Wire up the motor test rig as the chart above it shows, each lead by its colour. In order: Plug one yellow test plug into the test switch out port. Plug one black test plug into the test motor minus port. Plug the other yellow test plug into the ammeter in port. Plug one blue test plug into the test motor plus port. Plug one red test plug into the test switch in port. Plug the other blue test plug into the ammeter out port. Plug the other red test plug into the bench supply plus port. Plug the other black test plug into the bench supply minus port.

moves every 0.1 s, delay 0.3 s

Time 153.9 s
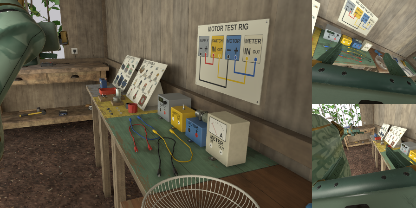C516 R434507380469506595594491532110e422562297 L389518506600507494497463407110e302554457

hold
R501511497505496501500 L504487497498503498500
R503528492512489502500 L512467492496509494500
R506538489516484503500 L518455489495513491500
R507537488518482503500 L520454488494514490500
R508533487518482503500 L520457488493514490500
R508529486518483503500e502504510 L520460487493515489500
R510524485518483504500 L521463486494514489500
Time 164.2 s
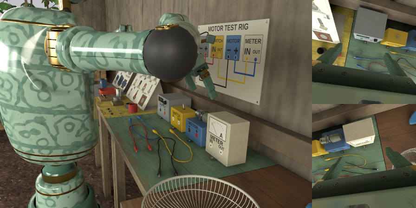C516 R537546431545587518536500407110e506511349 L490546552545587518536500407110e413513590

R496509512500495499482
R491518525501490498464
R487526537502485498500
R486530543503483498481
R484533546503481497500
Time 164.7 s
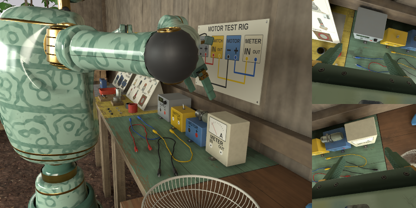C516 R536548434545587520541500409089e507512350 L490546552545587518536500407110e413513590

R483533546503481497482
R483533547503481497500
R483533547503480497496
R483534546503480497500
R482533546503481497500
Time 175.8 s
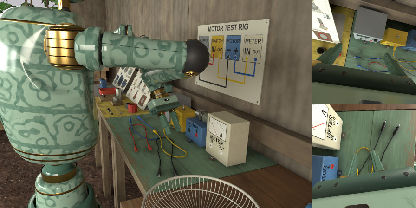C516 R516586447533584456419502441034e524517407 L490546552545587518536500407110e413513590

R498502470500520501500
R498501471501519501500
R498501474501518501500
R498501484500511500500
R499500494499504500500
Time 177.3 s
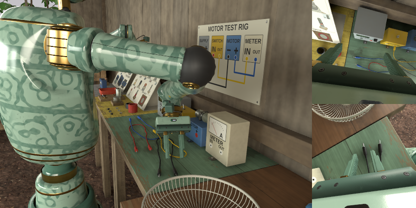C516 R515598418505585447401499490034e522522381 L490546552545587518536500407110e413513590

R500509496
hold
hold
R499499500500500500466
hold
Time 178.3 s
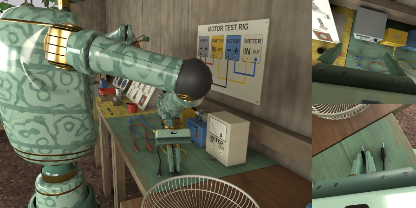C516 R515605415505585447401500489010e520527378 L490546552545587518536500407110e413513590

R500487500500497499500
R501473501500494499500
R501464504500490500500
R501464507499486500500
R502471513499483500500
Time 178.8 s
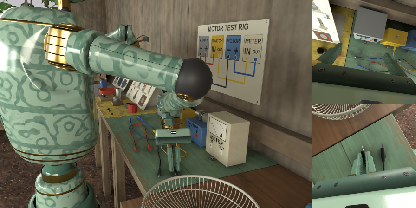C516 R515604415507585448401500487010e520526378 L490546552545587518536500407110e413513590

R503481519499482500500
R503489523500481500500
R502494524500481500500
R502497525500481500500e503507517
R502499525500481500500
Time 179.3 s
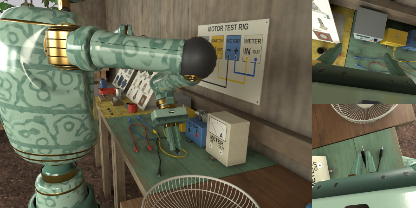C516 R516588420520585451407500462010e522515381 L490546552545587518536500407110e413513590

R502500526500480500500
R502500526500480500500
R501500526500481500500
R501499526500481500500
R502499526501481500500
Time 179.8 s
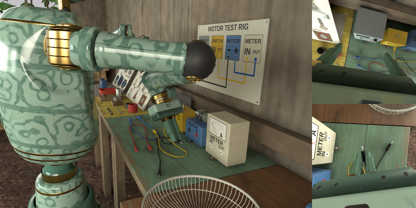C516 R517587433536585460426500433010e524518391 L490546552545587518536500407110e413513590

R502500526501481500500
R501500526500481499500e498517506
R501500526500480499500
R501500526500481500500
R500500526501481500500
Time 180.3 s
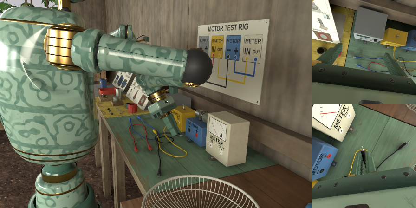C516 R518587449548585477456499410010e523525398 L490546552545587518536500407110e413513590

R500499527501481500500
R500499527500480500500
R501500527500480500500
R500501526501481500500
R501503526501481500500
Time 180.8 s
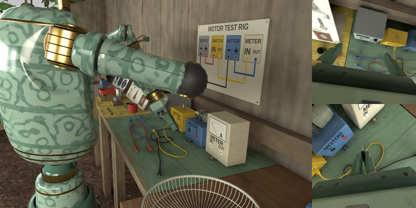C516 R518587461552585492486500401010e522531401 L490546552545587518536500407110e413513590

R502506525501481499500
R504514521501482500500
R507520516500485500500
R511521511500489500500
R512518507501493500500
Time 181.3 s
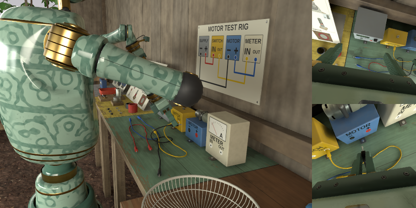C516 R519589477552585513524499403010e519539402 L490546552545587518536500407110e413513590

R509511503
hold
hold
hold
hold
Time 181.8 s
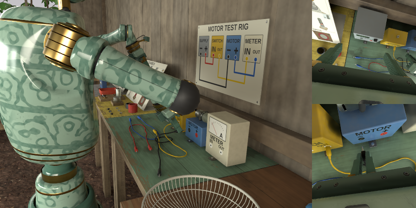C516 R524597481549585520538500408010e518542401 L490546552545587518536500407110e413513590

hold
hold
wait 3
R504500502
R509500503500501501500
R510499504
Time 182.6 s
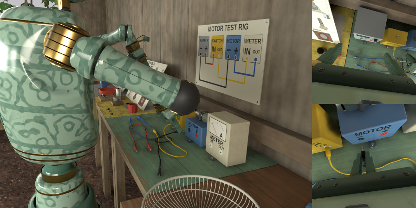C516 R524597481549585520538500407010e518542401 L490546552545587518536500407110e413513590

R509499503
R507499503
R506499502
R506499502
R505500502
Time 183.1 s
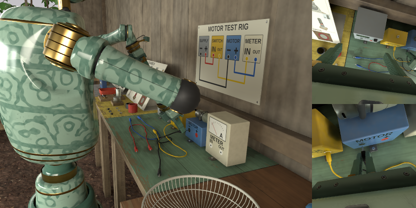C516 R528597483549585519537500407010e518542401 L490546552545587518536500407110e413513590

hold
R503500501
L500500500
hold
hold
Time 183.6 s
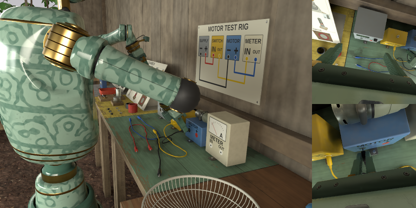C516 R530597483549585519537500407010e518541402 L490546552545587518536500407110e413513590

R504499502
R507499503
R509499504
R510499504
R510500504
R506499502
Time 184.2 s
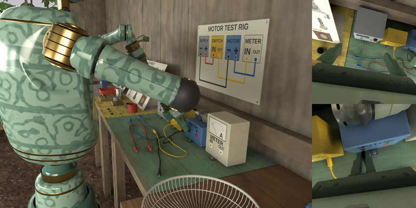C516 R531597484548586519537500407010e518541402 L489546552545587518536500407110e413513590

R504499501
R502499500
R500499500
R498499499
hold
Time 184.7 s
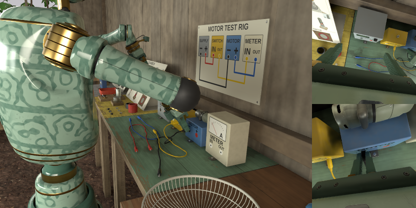C516 R532597484548586519537500407010e519541402 L490546552545587518536500407110e413513590

hold
hold
R499499500499500500524
hold
R500499500500500500500
R499498500
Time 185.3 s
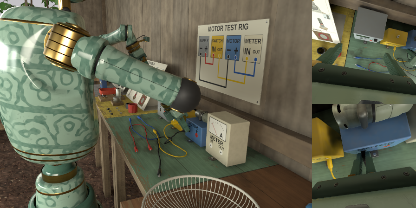C516 R532597484549585520537500407010e519541402 L490546552545587518536500407110e413513590

R495489498500499500500
R489479496500498500500
R484474496500494500500
R481475497500490500500
R482482500500486500500
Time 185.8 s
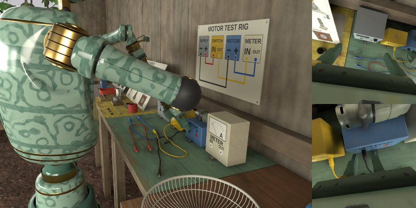C516 R530593483548585520539500408034e519539401 L490546552545587518536500407110e413513590

R484490503500483500500
R485496505500482500500
R486498505501481500500
R487500505501481500500
R487501505501481500500
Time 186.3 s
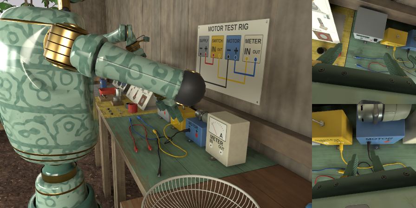C516 R521585483543585530558500419034e521535398 L490546552545587518536500407110e413513590

R487502505501482500500
R488503505501482500500
R488503505500481500500
R487502505500481500500
R487502505501481500500
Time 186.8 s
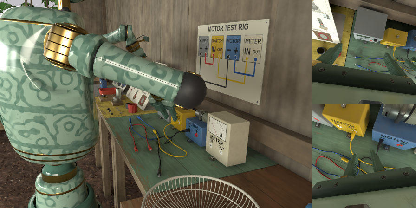C516 R514586486529584545584500445034e520536392 L490546552545587518536500407110e413513590

R487502504501481500500
R487502504501482500500
R487502504501482500500
R487502504501481500500
R487502504500481500500
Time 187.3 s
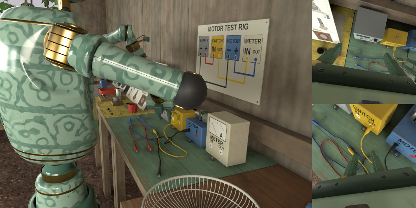C516 R508587489514584553596500474034e520535390 L490546552545587518536500407110e413513590

R487502503500482500500
R487502503501483500500
R491501502501489500500
hold
R500500500500499500500
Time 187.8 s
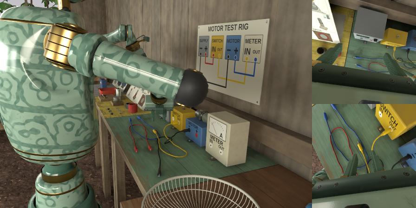C516 R501588491495583555600500510034e520534390 L490546552545587518536500407110e413513590

hold
hold
R498508505500497500493
R497518512500494500485
R496523516500492500500
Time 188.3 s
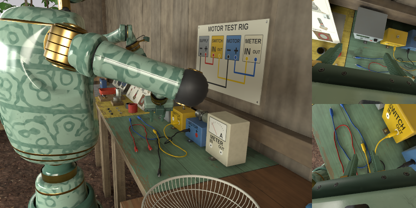C516 R500589491492583555599500514034e520534390 L490546552545587518536500407110e413513590

R496523516500492500500
R497520513500494500500
R497516509500497500500
R498513506
R498512505
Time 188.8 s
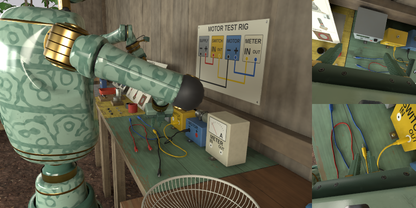C516 R498599498485583554597500526019e519539398 L490546552545587518536500407110e413513590

R499507503
R500502501
hold
R500500500500500500481
hold
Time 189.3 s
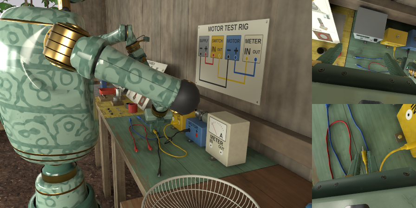C516 R498604501485583554596500527019e518542401 L490546552545587518536500407110e413513590

hold
hold
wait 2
R502493491500501500500
R504484484500502500500
R504470487500505500500
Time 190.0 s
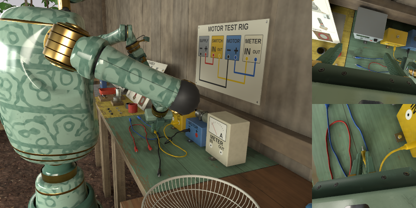C516 R498604501485583554596500527010e518542401 L490546552545587518536500407110e413513590

R504460493500509500500
R507464490500514500500
R511474483501517500500
R515485477501519500500
R517492474500519500500
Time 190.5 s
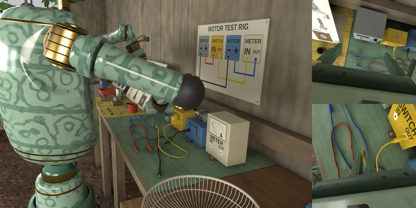C516 R500591495491583555599500517010e521534393 L490546552545587518536500407110e413513590

R517497473500519499500e493504474
R517499472500519499500
R517501471501519499500
R517501471501519500500
R518500472500519500500
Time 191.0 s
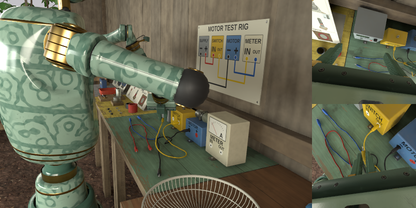C516 R508586483510582556598500483010e518534380 L490546552545587518536500407110e413513590

R518500471500519500500
R517500471500519499500
R517500471500519499500
R516500471500519499500
R517500470500519500500
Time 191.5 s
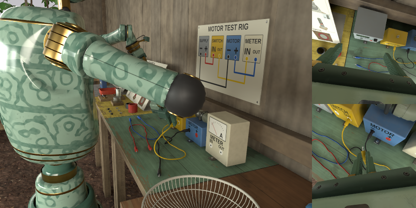C516 R517586469527582551588500453010e515534370 L490546552545587518536500407110e413513590

R517500470500519500500
R516501470500519500500
R517503471500519499500
R517505474500518499500
R517514481500516499500
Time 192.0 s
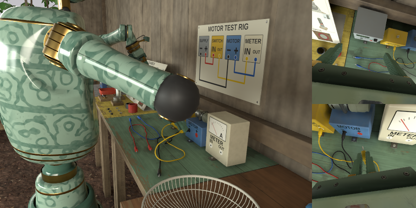C516 R526586454543581539567500426010e510533360 L490546552545587518536500407110e413513590

R517521489500513500500
R516522497500509500500
R514517502500505499500
R508509503500502499500
R502503501
